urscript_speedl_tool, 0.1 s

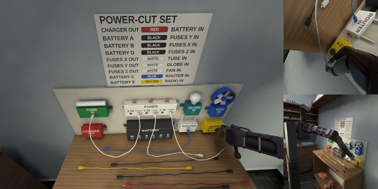R 473 582 405, 87 41 26, -47 56 68, 1, tips 12 30 104, 13 49 105, 6 38 53, -8 34 48, -18 34 43. Base. Head -8 38. Camera 1516, 0 61 79, 100 0 0

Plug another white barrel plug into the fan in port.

speedl(in_tool([-0.029, -0.046, -0.065, -0.02, -0.48, -0.78]), a=5)
rq_move(255)
set_thumb([0.008, -0.009, -0.001])
set_index([0.000, 0.000, 0.000])
set_middle([0.000, 0.000, 0.000])
set_ring([0.001, 0.013, -0.012])
set_little([-0.003, 0.009, -0.009])
set_base([0.000, 0.000, 0.00])
set_head([0.00, 0.00])
